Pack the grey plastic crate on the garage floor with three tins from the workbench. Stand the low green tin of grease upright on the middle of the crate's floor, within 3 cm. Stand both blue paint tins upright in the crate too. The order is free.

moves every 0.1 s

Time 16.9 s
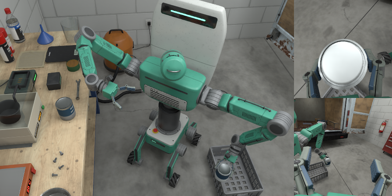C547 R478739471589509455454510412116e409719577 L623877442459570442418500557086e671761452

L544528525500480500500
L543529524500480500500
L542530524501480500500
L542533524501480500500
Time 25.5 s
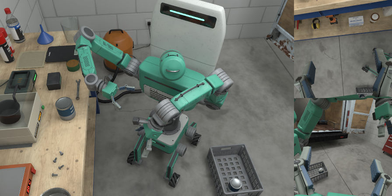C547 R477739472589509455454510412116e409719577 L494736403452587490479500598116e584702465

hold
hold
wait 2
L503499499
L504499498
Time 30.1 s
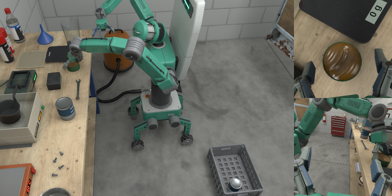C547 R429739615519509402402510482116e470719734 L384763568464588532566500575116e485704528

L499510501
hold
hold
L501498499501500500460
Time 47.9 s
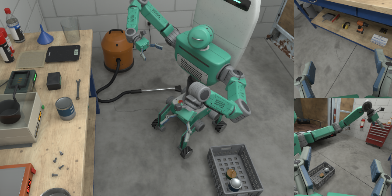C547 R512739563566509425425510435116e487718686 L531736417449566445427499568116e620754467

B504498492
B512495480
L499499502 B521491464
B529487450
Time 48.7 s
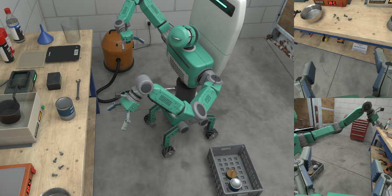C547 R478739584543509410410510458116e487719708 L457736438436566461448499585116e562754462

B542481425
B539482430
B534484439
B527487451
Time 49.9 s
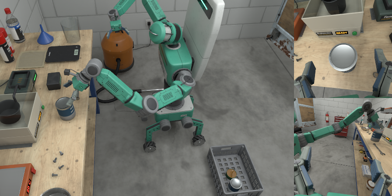C547 R454739610521509403402510480116e493718730 L400736473429566477469499595116e501755473

hold
hold
L496512498
L490525495500499500500
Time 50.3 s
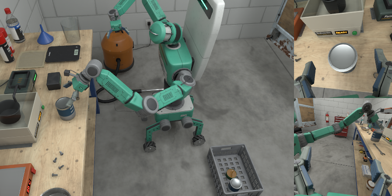C547 R454739610521509403402509480116e493718730 L398739473429566477469499595115e502755473

L487532493
L488528495
L492521497499500500500
L494516499
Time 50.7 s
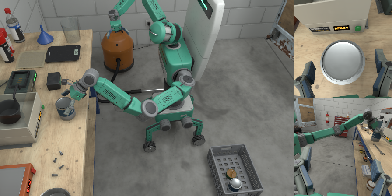C547 R454739610521509403402510480116e493718730 L394750470429566476468500595116e501761471

L497507500
hold
hold
L501498501500500500460
L501498501500500500460
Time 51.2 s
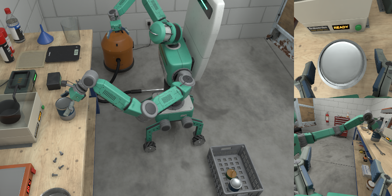C547 R454739610521509403402510480116e493718730 L393752470429566476468500595115e501762471

L501498501500500500460
hold
L501498501500500500460
L501498501500500500460
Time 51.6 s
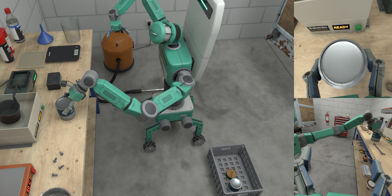C547 R454739610521509403402510480116e493718730 L393752470429566476468500595086e501762471

L501496501500500500490
L502484502499500500490
L505470502499500500490
L513462505
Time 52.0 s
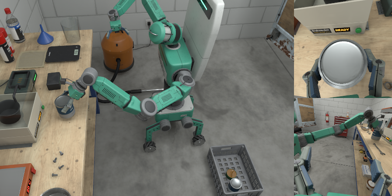C547 R454739610521509403402510480116e493718730 L394746470429567476468500595086e500759472

L519465507
L514478505
hold
hold
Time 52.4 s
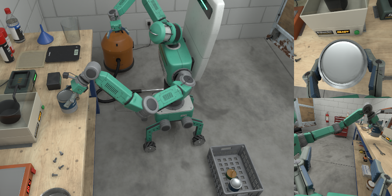C547 R454739610521509403402510480116e493718730 L398740471429567476468500595086e502755473

hold
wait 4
L503495502
L503495503
hold
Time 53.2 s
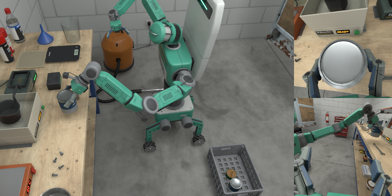C547 R454739610521509403402510480116e493718730 L398740471429567476468500595086e502755472

hold
hold
B497500502
B489501508
B477501517
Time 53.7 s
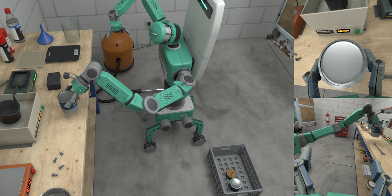C547 R455739609522509403403510479116e493718730 L400740470430567475467500595086e504755472

B464502527
B453502535
B444503542
B437502547
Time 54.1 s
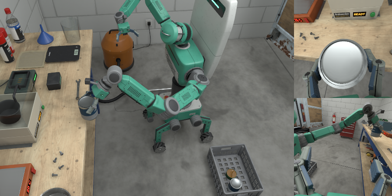C547 R473739602531509405405510470116e500718726 L431739459432567469459500591086e535755470

B432502550
B430502551
B432502551
L500496503 B436501549
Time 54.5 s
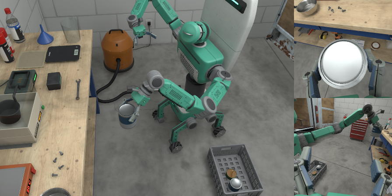C547 R504739595544509411410509457116e512718721 L483739447437566460446500584086e583755473

B441501545
B448502539
B459502531
B471502522
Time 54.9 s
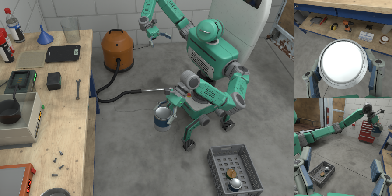C547 R525739593553509416415509448116e520718719 L519739443441566453438500578086e619755481

B483501513
hold
hold
hold
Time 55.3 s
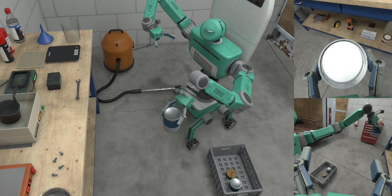C547 R531739592556509417417510445116e522718719 L530740443443567452435500576086e626755483

hold
hold
hold
hold
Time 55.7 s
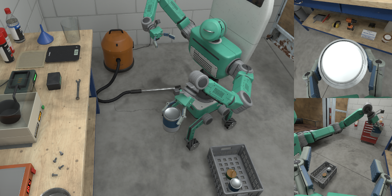C547 R531739592556509417417510445116e522718718 L530740443443567451435500576086e626755482

hold
L507514505
L513533508
L518548509500501500500
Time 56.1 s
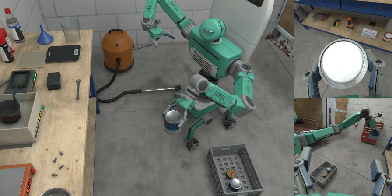C547 R531739592556509417417510445116e522718718 L533749444443566451435500576086e631760480

L520550510
L521552512500502500500e533533488
L521552513
L522551513
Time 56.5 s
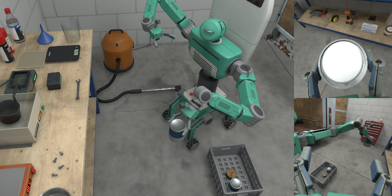C547 R531739592556509417417510445116e522718718 L541771448442566452437500577086e646773475

L523551513500501499500
L524550513500502499500
L525549513
L527548514501501500500
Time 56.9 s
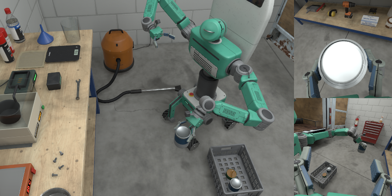C547 R531739592556509417417510445116e522718718 L551793453441566453438500578086e662781474

L527548515501501500500e536513503
L528547515500502499500e534512505
L529546516
L531544516500501500500
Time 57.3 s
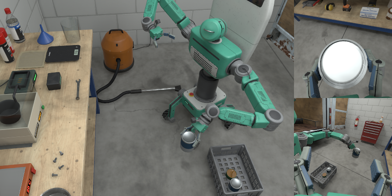C547 R531739592556509417417509445116e522718718 L562814459440566454440501580086e677785476

L532546517500501500500
L533544517500502500500
L534543518
L535542518500502499500
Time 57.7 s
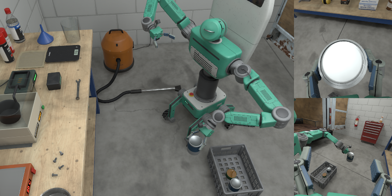C547 R531739592556509417417510445116e522718718 L574831465439566455441500581086e690784480

L535542518
L536541519
L537540520501501500500
L537539519500502500500
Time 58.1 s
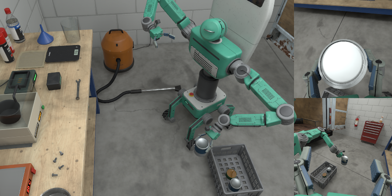C547 R531739592556509417417510445116e522718718 L590852473438566457443500582086e699782484

L538539519500502499500
L538538520500502499500
L539537520
L539537520500501500500
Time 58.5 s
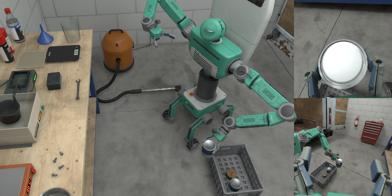C547 R531739592556509417417510445116e522718718 L605869481438566459445500583086e704781486

L540537521500502500500
L540536521
L540536521
L540536521500501499500
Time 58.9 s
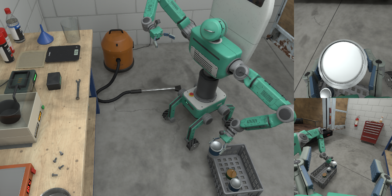C547 R531739592556509417417510445116e522718718 L621885490437566460446500584086e704783486

L540536521500502499500
L540535521
L539536521500502500500e492525500
L539537521
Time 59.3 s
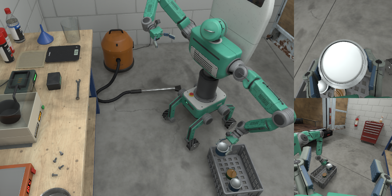C547 R531739592555509417417510445116e522718718 L637901498435566462449500586086e701791485

L539538522500501499500
L536538521499501499500
L534541520
L530545518500501500500
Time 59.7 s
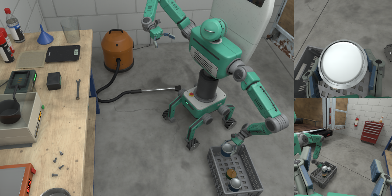C547 R531739592556509417417510445116e522718718 L652919507435566462450500586086e696807487

L523548515500501500500e488547515
L514552512500501499500e487548518
L505554508500501499500e484547521
L497555503500501499500e480546523
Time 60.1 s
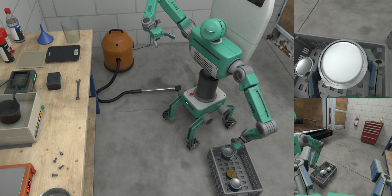C547 R531739592556509417417510445116e522719718 L657939511434566463451500587086e690827494

L492554499e479544525
L491552498e480542528
L491549498500501499500e482539531
L495541498
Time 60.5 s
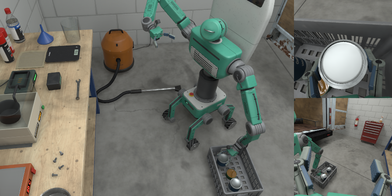C547 R531739592556509417417510445116e522718718 L653962510434566464452500588086e682845506

L497533498
L500523499
L500515500500499499500
L502507500
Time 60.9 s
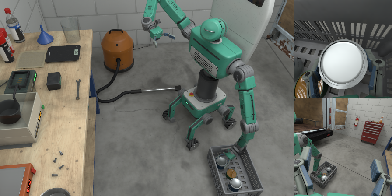C547 R531739592556509417417510445116e522718718 L652974510434566464452500588086e677854517

hold
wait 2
L499501499499500499515
hold
hold
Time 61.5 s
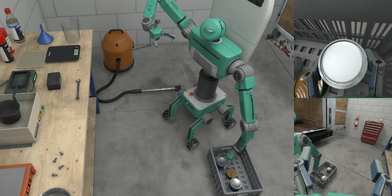C547 R531739593556509417417509445116e522718718 L652974510434566464452500588086e677855517

hold
hold
hold
L501491501
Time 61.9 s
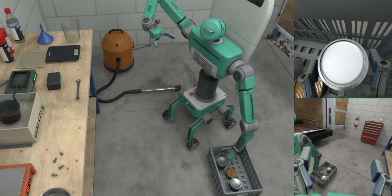C547 R531739592556509417417510445116e522718718 L652975509435567464452501588101e677855518

L501478501
L500464500
L500454501e515464462
L500448502e518460464
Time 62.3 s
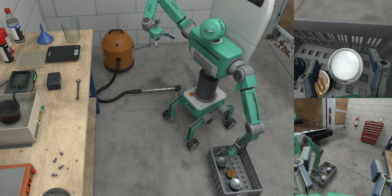C547 R531739592556509417417510445116e522718718 L652963510435567464452501588101e681845506

L500446504e518459468
L500446506500501501514e516461473
L500446508e516462477
L500448510e516465482
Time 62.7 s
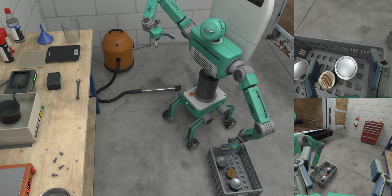C547 R531739592556509417417510445116e522718718 L652939513435567464452501588108e688829494

L500452512e515469487
L501460513
L501470512
L500481508
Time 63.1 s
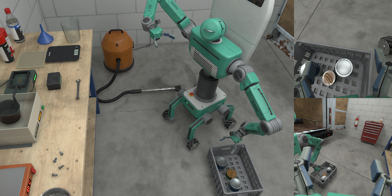C547 R531739592556509417417510445116e522718718 L652924517435567464452501588115e693818490

L500490504
hold
hold
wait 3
L500500499
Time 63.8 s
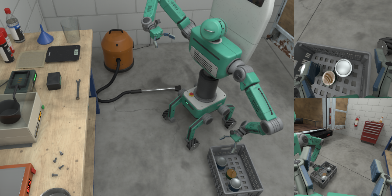C547 R531739592556509417417510445116e522718718 L652923518434566464452501588115e693817490

hold
hold
hold
hold
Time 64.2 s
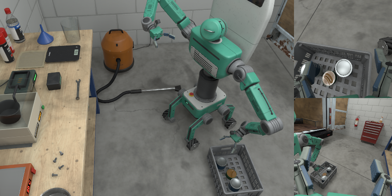C547 R531739592556509417417510445116e522718718 L652923517434566464452501588115e693817490

hold
hold
hold
hold
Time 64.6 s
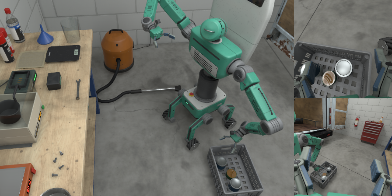C547 R531739592556509417417510445116e522718718 L652923517434566464452500588115e693817490

hold
hold
hold
hold
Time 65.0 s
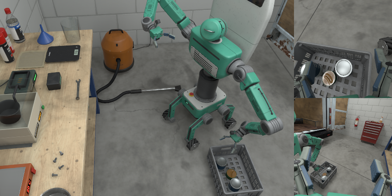C547 R531739592556509417417510445116e522718718 L652923517434566464452500588115e693817490

done
